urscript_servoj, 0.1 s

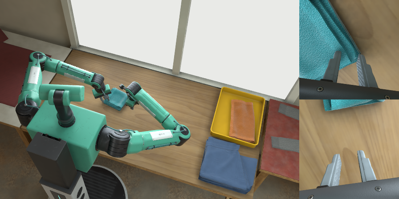R joints 54 43 -58 125 -116 103 167, 486 -169 99, 14 6 -99, 98 -14 13, 29. L joints 85 28 -104 111 74 -68 -57, 511 41 29, 10 -13 -99, -60 78 -17, 28. Torso joints 607. Base. Camera -609 -608 1780, 56 17 -81, 33 -94 3
servoj([0.9364, 0.7467, -1.0080, 2.1745, -2.0180, 1.7917, 2.9194]) # right
rq_move(187) # right
servoj([1.4792, 0.4949, -1.8189, 1.9288, 1.2898, -1.1873, -0.9877]) # left
rq_move(189) # left
set_torso([0.607])
set_base([0.000, 0.000, 0.0000])

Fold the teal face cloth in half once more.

servoj([1.4760, 0.4964, -1.8169, 1.9311, 1.2764, -1.1766, -0.9827]) # left
rq_move(195) # left
